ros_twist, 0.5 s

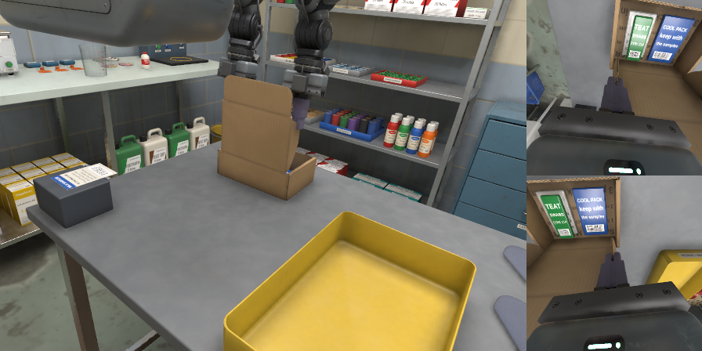R 412 -101 193, -18 -2 -98, 10 -99 0, 2. L 412 99 193, -17 2 -98, -10 -99 0, 2. Base. Camera -334 -442 451, 78 44 -45, 53 -85 7

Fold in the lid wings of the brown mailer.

right_twist: {linear: {x: -0.012, y: -0.058, z: 0.089}, angular: {x: 0.12, y: -0.04, z: -0.88}}
right_gripper: {position: 0.067}
left_twist: {linear: {x: -0.013, y: 0.057, z: 0.089}, angular: {x: -0.12, y: -0.05, z: 0.89}}
left_gripper: {position: 0.073}
cmd_vel: {linear: {x: 0.000, y: 0.000}, angular: {z: 0.000}}
